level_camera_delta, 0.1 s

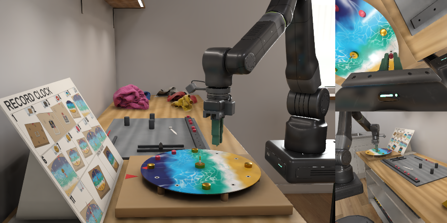R 142 255 879, 0 100 0, 47 0 88, 13. Base. Camera 344, 0 19 98, 100 0 0

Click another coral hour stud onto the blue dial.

R500508500500500500490 B500500500
